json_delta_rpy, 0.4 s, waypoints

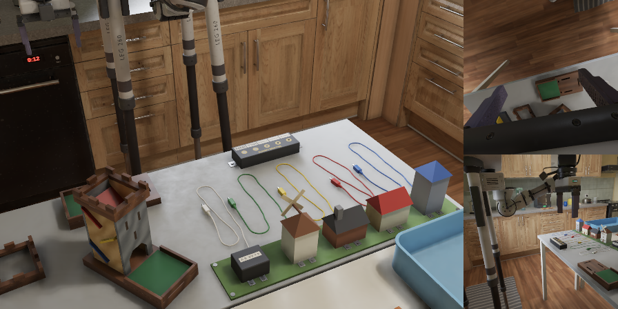R 445 -363 355, 0 0 -100, 0 100 0, 110. Base. Camera 1750 -387 843, -78 29 -56, 37 93 -2

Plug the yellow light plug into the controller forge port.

{"arm": {"position": {"x": 0.1, "y": 0.0, "z": -0.3}}, "base": {"forward": 4.7, "left": 12.4, "turn_left": 0.0}}
